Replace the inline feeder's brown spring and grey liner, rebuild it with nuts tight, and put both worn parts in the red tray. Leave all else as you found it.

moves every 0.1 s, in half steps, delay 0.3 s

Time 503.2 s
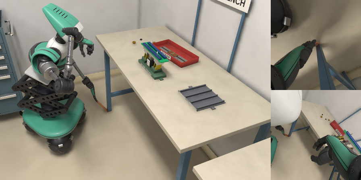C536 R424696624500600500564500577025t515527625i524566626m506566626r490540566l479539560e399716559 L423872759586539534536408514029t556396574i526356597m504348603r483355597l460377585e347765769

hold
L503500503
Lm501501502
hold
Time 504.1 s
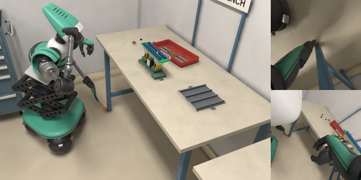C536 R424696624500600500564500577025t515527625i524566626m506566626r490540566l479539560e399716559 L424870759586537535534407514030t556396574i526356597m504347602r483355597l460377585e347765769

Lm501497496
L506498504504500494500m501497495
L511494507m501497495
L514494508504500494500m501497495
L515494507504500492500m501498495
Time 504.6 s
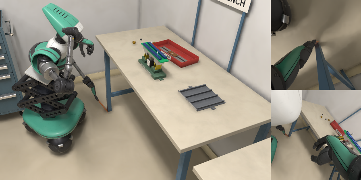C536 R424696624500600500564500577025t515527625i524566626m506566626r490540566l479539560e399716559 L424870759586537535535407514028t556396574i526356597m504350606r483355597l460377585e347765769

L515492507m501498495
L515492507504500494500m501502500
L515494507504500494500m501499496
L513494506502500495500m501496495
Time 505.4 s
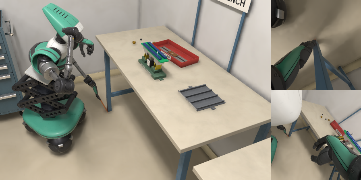C536 R424696624500600500564500577025t515527625i524566626m506566626r490540566l479539560e399716559 L429867761588533535530405511030t556396574i526356597m505346598r483355597l460377585e348765769

L512496504m501501502
Lm500499499
Lm499501502
Lm499500501
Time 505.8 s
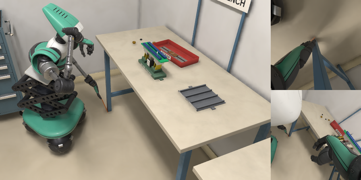C536 R424696624500600500564500577025t515527625i524566626m506566626r490540566l479539560e399716559 L432865762588530536528405511029t556396574i526356597m505347601r483355597l460377585e348765770

hold
hold
L500502500
hold
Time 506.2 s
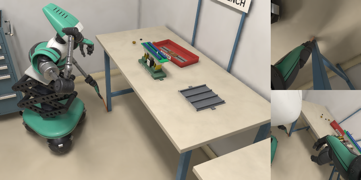C536 R424696624500600500564500577025t515527625i524566626m506566626r490540566l479539560e399716559 L433865763589529536527404510029t556396574i526356597m505347602r483355597l460377585e348766769

L500504500
hold
L501502502
hold
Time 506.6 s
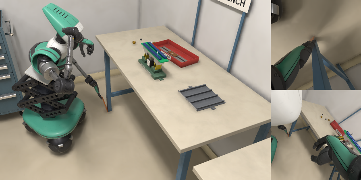C536 R424696624500600500564500577025t515527625i524566626m506566626r490540566l479539560e399716559 L433866763589529536527404510030t556396574i526356597m505347602r483355597l460377585e348766769

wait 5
L500500500
L500502500
L502504499
hold
L500502500
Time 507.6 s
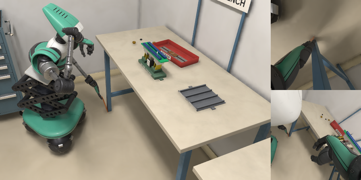C536 R424696624500600500564500577025t515527625i524566626m506566626r490540566l479539560e399716559 L433866763589529536527404510030t556396574i526356597m505347602r483355597l460377585e349766769

hold
hold
hold
hold
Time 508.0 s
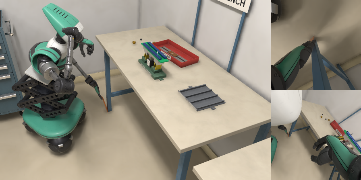C536 R424696624500600500564500577025t515527625i524566626m506566626r490540566l479539560e399716559 L433867763589529536527404510030t556396574i526356597m505347602r483355597l460377585e349767768

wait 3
L497502499501500497500
L497504499
L496506500500500496500
L500504500500500496500
L497506499
L497504499501500497500
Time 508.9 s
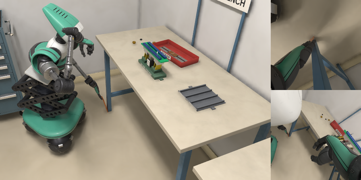C536 R424696624500600500564500577025t515527625i524566626m506566626r490540566l479539560e399716559 L432867763589528536526404510030t556396574i526356597m505347602r483355597l460377585e348767767

L497504499500500496500
L497504499500500496500
L497506499501500497500
L497508499501500497500
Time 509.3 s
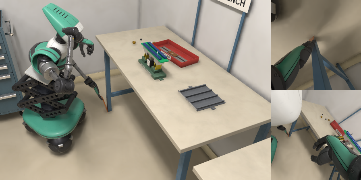C536 R424696624500600500564500577025t515527625i524566626m506566626r490540566l479539560e399716559 L432868763590526536524403509029t556396574i526356597m505347602r483355597l460377585e347768765

L498508501500500496500
L498508501
L500508500501500497500
L502508499
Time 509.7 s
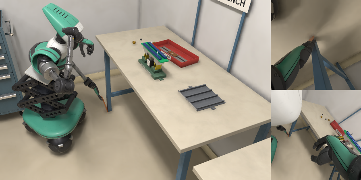C536 R424696624500600500564500577025t515527625i524566626m506566626r490540566l479539560e399716559 L432870763590523536522403509029t556396574i526356597m505347602r483355597l460377585e346769762

L500510500
L501510502
L503510501
L503510501
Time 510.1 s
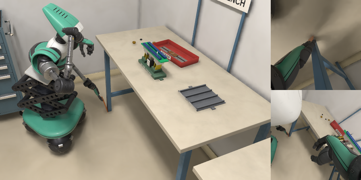C536 R424696624500600500564500577025t515527625i524566626m506566626r490540566l479539560e399716559 L432871763591521536520402508029t556396574i526356597m505347602r483355597l460377585e346771760

L502508499
L500506500
hold
hold
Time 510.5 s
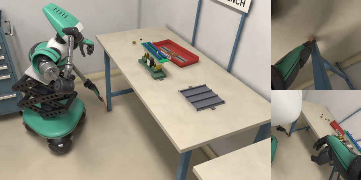C536 R424696624500600500564500577025t515527625i524566626m506566626r490540566l479539560e399716559 L432874763591521536519402508029t556396574i526356597m505347602r483355597l460377585e347772758

L500500500
hold
L496502500
L490506497499500503500
L483508494500500504500
L483508494498502505500
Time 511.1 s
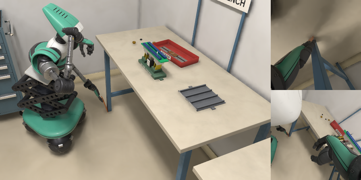C536 R424696624500600500564500577025t515527625i524566626m506566626r490540566l479539560e399716559 L432874763591521536519402508029t556396574i526356597m505347602r483355597l460377585e348773758

L482510492498500505500
L483510494498500505500
L482512492498500507500
L483512494498500507500
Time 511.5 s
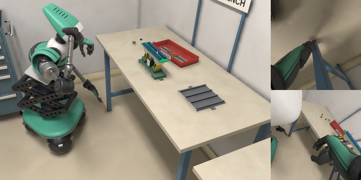C536 R424696624500600500564500577025t515527625i524566626m506566626r490540566l479539560e399716559 L429876762590524536522403509029t556396574i526356597m505347602r483355597l460377585e347773757

L485512493498500505500
L483512494498500505500
L483512494498500505500
L485512495498500505500
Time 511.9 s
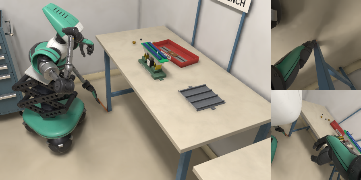C536 R424696624500600500564500577025t515527625i524566626m506566626r490540566l479539560e399716559 L426879760589528535526404510029t556396574i526356597m505347602r483355597l460377585e347772758

L485514493498500505500
L485514493498500505500
L485514493498500505500
L487514494498500505500
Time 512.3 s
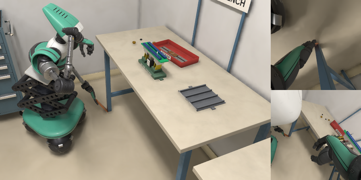C536 R424696624500600500564500577025t515527625i524566626m506566626r490540566l479539560e399716559 L422882759588532535530405512029t556396574i526356597m505347602r483355597l460377585e347773757

L487516494498500507500
L488516496498500507500
L486516497498500505500
L487516494498500505500
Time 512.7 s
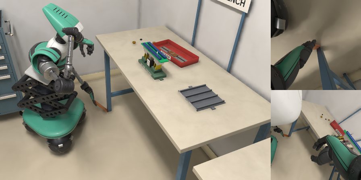C536 R424696624500600500564500577025t515527625i524566626m506566626r490540566l479539560e399716559 L419885757587536534533407513029t556396574i526356597m505347602r483355597l460377585e347773756

L487516494498500505500
L490516495498500505500
L490514497498500505500
L492510496
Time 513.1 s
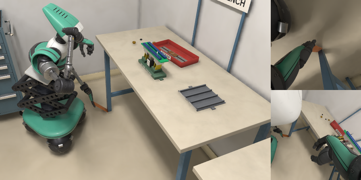C536 R424696624500600500564500577025t515527625i524566626m506566626r490540566l479539560e399716559 L416888757585540534537408514029t556396574i526356597m505347602r483355597l460377585e348774755

L495506498499500503500
hold
hold
hold
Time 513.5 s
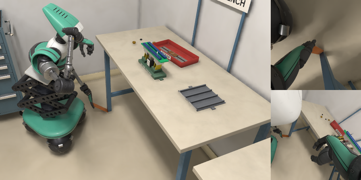C536 R424696624500600500564500577025t515527625i524566626m506566626r490540566l479539560e399716559 L414891756584543533540410515029t556396574i526356597m505347602r483355597l460377585e349775755

L500500500
Li501500500
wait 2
Lt503502501i499502502
Lt518519512i498510511m500506507r500502502l501500501
Lt521548530i496521519m500521516r502511511l502503504
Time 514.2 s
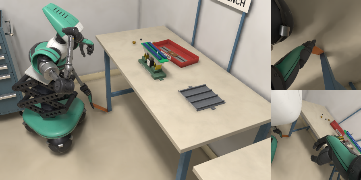C536 R424696624500600500564500577025t515527625i524566626m506566626r490540566l479539560e399716559 L414892756584544533541410516030t556396574i527356596m505347602r483355597l460377585e349775755

Lt500576544i495528521m499531519r503521517l505506507
Lt457590539i496526516m499538515r504527518l508512512
Lt442571521i498518509m500526508r503519511l509513512
Lt458542504i499511505m500515503r502517508
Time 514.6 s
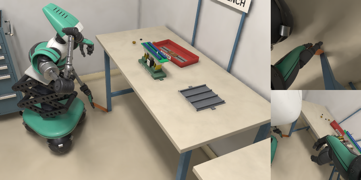C536 R424696624500600500564500577025t515527625i524566626m506566626r490540566l479539560e399716559 L414892756584544533541410516045t576426594i524370611m505361614r484362604l461379587e349775755

Lt482519497l503505504
Lt491507498i500502501l502504503
hold
Lr500501500
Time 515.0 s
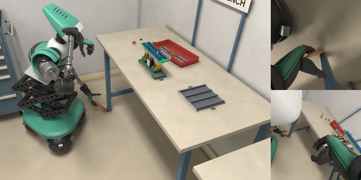C536 R424696624500600500564500577025t515527625i524566626m506566626r490540566l479539560e399716559 L414892756584544533541410516096t522508625i521393624m504392625r487389620l471392600e350775755

L498500501t499495501i500509501m500505500r500506500l500504502
L498504501497502503500t500490501i500515501m500511500r500511500l500508504
L498506501496502506500t500485501i500515501m500512500r500511500l500508504
L500506500498500507500t500487500i500512500m500512500r500511500
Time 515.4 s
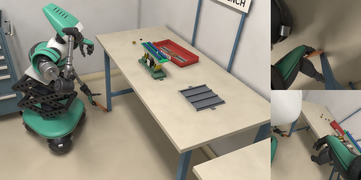C536 R424696624500600500564500577025t515527625i524566626m506566626r490540566l479539560e399716559 L414892756584544533541410516096t515512623i521395624m504394625r488393622l472396602e349775755

L500506500498500507500t499488500i500512500m500512500r500511500l501505502
L499506498498500505500t499488500i500512500m500512500r500511500l501509503
L500506500498500505500t500487500i500512500m500512500r500511500l500513502
L499506498498500505500t500489500i500512500m500512500r500511500l500516501
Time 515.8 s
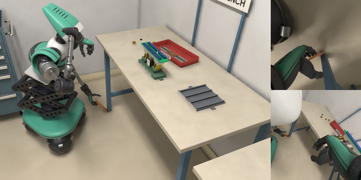C536 R424696624500600500564500577025t515527625i524566626m506566626r490540566l479539560e399716559 L414893755582547532544412517070t515496624i521412625m504408625r488408622l472404607e351775756

L498506501498500507500t500490500i500512500m500512500r500512500l500512500
L496508500496500508500t500491500i500508500m500512500r500512500l500512500
L497506499496500506500t500491500i500506500m500507500r500511499l500510500
L499506498498500505500t500497500i500504500m500505500r500506499l500505500
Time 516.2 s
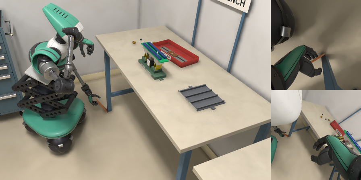C536 R424696624500600500564500577025t515527625i524566626m506566626r490540566l479539560e399716559 L413895755580551531547414519041t515482624i521427626m504424625r488422622l473421609e354775758

L499506496498500505500t500496500m500503500r500504500l500504500e519500510
L499506498498500507500t501497499i500502499m500501499r500506500l500506500e524498514
L500506494496500506500t501486497i500508498m500504499r500501500l500502500e537496520
L501506491t502479493i499512496m500506498r500502500l500502500e558492530
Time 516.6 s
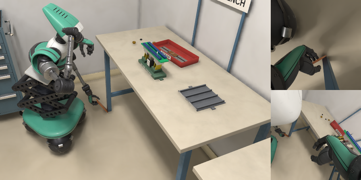C536 R424696624500600500564500577025t515527625i524566626m506566626r490540566l479539560e399716559 L413897755578555530551417520024t515473625i521435626m504434625r488434621l472431609e356775759

L499504496499500503500t502481493i499511496m500506498r500504500l500504500e573488535
L497502503500500504500t499509502i500495501m500498501r500499500l500498500e574486528
L496500508t499512504i500494502m500496502e564486519
L498502507t499513504i501493502m500496502r500496500e550490509
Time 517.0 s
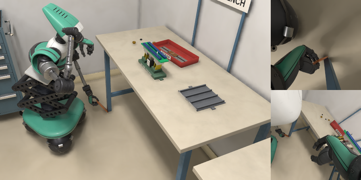C536 R424696624500600500564500577025t515527625i524566626m506566626r490540566l479539560e399716559 L412898754576558529554418522007t516461622i521441624m504439624r488437622l472435609e364774763

L495504504t500505501i500497500m500499500e536496504
L497504499499502503500t500499500i500501500e528498500
L496504500t500498499e523498500
L496504501498500501500e518498498
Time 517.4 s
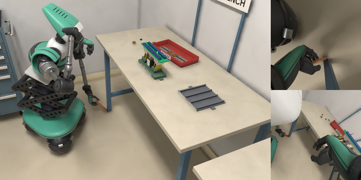C536 R424696624500600500564500577025t515527625i524566626m506566626r490540566l479539560e399716558 L412899755575559529555419522023t515473625i521434626m504435626r488435622l472433609e377772767

L496504500498500501500e515498499
L497502499499500503500e516498498
L496504500499500503500e518498498
L497502499498500501500e520498497
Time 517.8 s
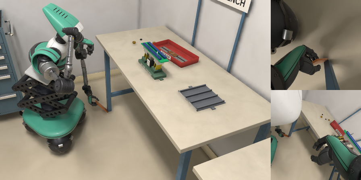C536 R424696624500600500564500577025t515527625i524566626m506566626r490540566l479539560e399716559 L411899755575560528555420523021t515471624i521436626m504435625r488435622l472433609e382771767

L497504499496500501500e523498494
L497504499497500503500e529498492
L496502501e525498493
Le516500496
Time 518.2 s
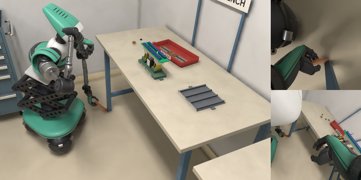C536 R424696624500600500564500577025t515527625i524566626m506566626r490540566l479539560e399716559 L410900755574561527556421523021t515471624i521436626m504435625r488435622l472433609e385771767

L498500501t500499500
hold
hold
hold
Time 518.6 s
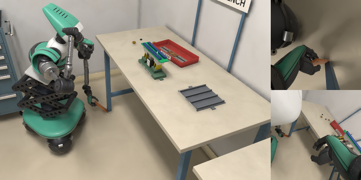C536 R424696624500600500564500577025t515527625i524566626m506566626r490540566l479539560e399716559 L410901755574562527557422524021t515471624i521436626m504435625r488435622l472433609e390770766

Lt500495500i500506500m500504500r500505500l500505500
hold
Lt500495500i500507499m500505500r500505500l500505500
Lt500496500i500507499m500505500r500505500l500505500
Lt500496500i500506500m500505500r500505500l500505500
Lt500498500i500499500m500505500r500505500l501505500
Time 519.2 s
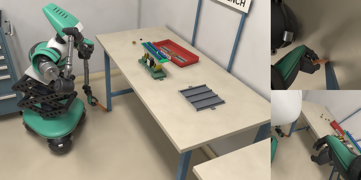C536 R424696624500600500564500577025t515527625i524566626m506566626r490540566l479539560e399716559 L410901755573562527557422524012t515466624i521440626m504439625r488439622l472437609e390771765

Lt500500499i500499500m500505500r500506500l501505500
Lt501493498i500505498m500501499r500501499l500506500
Lt502482494i499512497m500503498r500502499
Lt503473489i499516494m501504497r501504498
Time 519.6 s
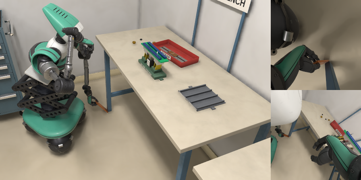C536 R424696624500600500564500577025t515527625i524566626m506566626r490540566l479539560e399716559 L409901755573562527557422524007t515465625i521443626m504444626r487444622l472443609e390771765

Lt503471487i499517493m501507496r501504498
Lr501504498
hold
Lr500503499
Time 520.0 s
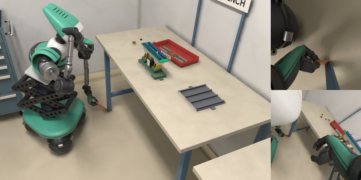C536 R424696624500600500564500577025t515527625i524566626m506566626r490540566l479539560e399716559 L409901755573562527558422524004t516463624i521445626m504444625r488446622l472448609e390771765

Lt501472488
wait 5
L502498499i496517492m500506497r501504498
hold
hold
hold
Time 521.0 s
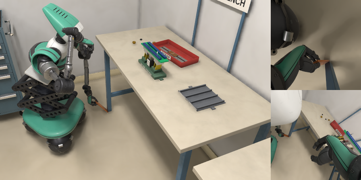C536 R424696624500600500564500577025t515527625i524566626m506566626r490540566l479539560e399716559 L409901755573563527558422524003t516463624i524445626m505445625r488446622l472448609e390770766

L495492498
L488486496
L483482495i495518492r500503499
L483480494
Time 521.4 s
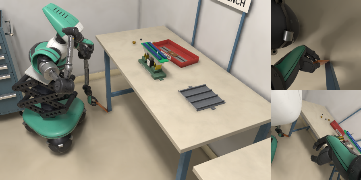C536 R424696624500600500564500577025t515527625i524566626m506566626r490540566l479539560e399716559 L410901755573563527558422524003t516463624i525446626m504445624r488445621l472448609e390770766

L483480494
L482480492
L483480494501500497500
L482480492
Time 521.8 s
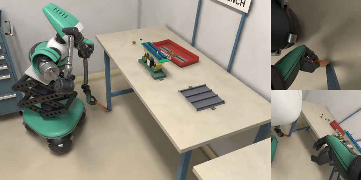C536 R424696624500600500564500577025t515527625i524566626m506566626r490540566l479539560e399716559 L407898754573563527558422524002t515462624i518444626m504445624r488446621l472448609e389768769

L483482494503500497500
L483482494503500497500
L482482492502500495500
L482480492502500495500
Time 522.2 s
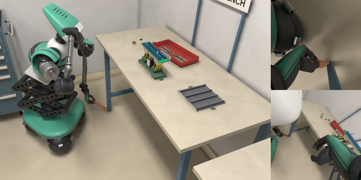C536 R424696624500600500564500577025t515527625i524566626m506566626r490540566l479539560e399716559 L403894752574562527557421524002t514462624i516444626m504445624r488447621l472448609e388766772

L483482494505500496500
L483484495505500496500
L488488496
L493490498501498497500
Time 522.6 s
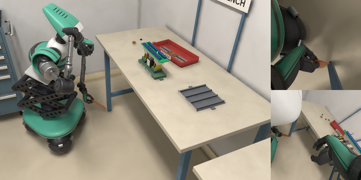C536 R424696624500600500564500577025t515527625i524566626m506566626r490540566l479539560e399716559 L400890751575559528555420522002t514462624i516444626m504445624r488447621l472448609e387765773

hold
L497498499
hold
Lt503474488i503521491m500505498r500501500
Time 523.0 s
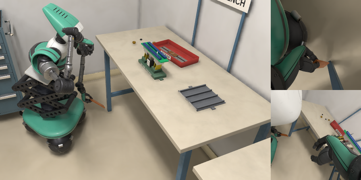C536 R424696624500600500564500577025t515527625i524566626m506566626r490540566l479539560e399716559 L397887750576557530553418521002t514462624i516444626m504445624r488447621l472448609e386765774

hold
hold
L494498507502506499500i499519491r500503499
L488498513506512498500i499519492l501502499
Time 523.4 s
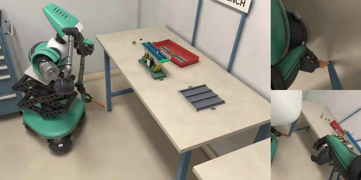C536 R424696624500600500564500577025t515527625i524566626m506566626r490540566l479539560e399716559 L397887750576557530553418521002t514462624i518444626m504445624r488446621l472448609e385765774

L482496521508516497500
L479496525509518497500t499471487i492512494m500504498r500504498
L478496527510520498500e499496503
L477496525510520498500i493513494l503501500
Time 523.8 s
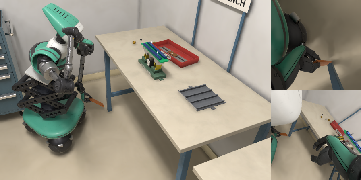C536 R424696624500600500564500577025t515527625i524566626m506566626r490540566l479539560e399716559 L396887751578556528554417517003t517464625i528448625m504445624r487445622l472448609e385765774

L480494527510520498500t500473488i497519492m501505498r501503499l503501500
L478494527510518498500
L479494525509518497500t501474488i498521490l500501500
L476494522508520497500
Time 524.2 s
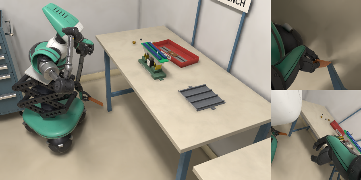C536 R424695624500600500564500577025t515527625i524566626m506566626r490540566l479539560e399716559 L392886756582554520554416505003t515462624i521444626m503445624r487446621l472449609e384764775

L476492522508520499500
L478492521508520499500i496518492
L477492519508520499500
L475492520508520499500
